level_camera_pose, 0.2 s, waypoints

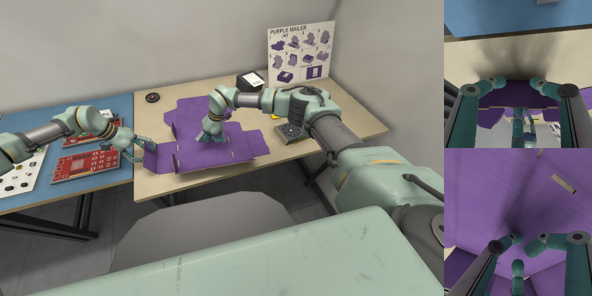R -64 611 465, -26 97 -5, 21 1 -98, 10, tips 0 1 146, 16 10 109, -17 9 108. L -314 581 386, 46 88 9, -60 24 76, 48, tips 0 32 146, 28 -16 147, -28 -16 147. Base. Head -13 55. Camera 629, 0 82 57, 100 0 0
R484653366474597495521501402010t500500500i500500500m500500500 L421645346546588509440524576048t500500500i500500500m500500500 B500500500 E500500

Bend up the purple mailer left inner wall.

R484656366475597495520500402023t500479509 L422646347546588509440524576048 E501500
